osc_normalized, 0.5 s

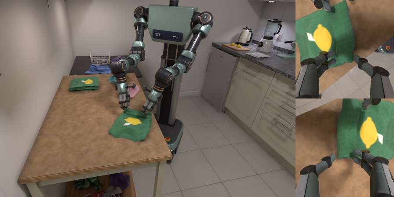R 611 -58 59, 10 27 -96, 96 22 16, 43, tips 0 -31 145, 12 30 146, -12 29 147. L 607 86 62, 13 -26 -96, -98 12 -17, 44, tips 0 31 145, 12 -30 146, -12 -30 146. Base. Camera 1384 403 632, -80 -33 -50, -41 91 5

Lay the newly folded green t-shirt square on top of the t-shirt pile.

[-0.010, 0.009, -0.193, 0.000, 0.000, 0.000, 0.32, 0.000, 0.000, 0.000, 0.000, 0.000, 0.000, 0.000, 0.000, 0.000, -0.025, -0.006, -0.209, -0.006, 0.001, 0.004, 0.31, 0.000, 0.000, 0.000, 0.000, 0.000, 0.000, 0.000, 0.000, 0.000, 0.000, 0.000, 0.000]
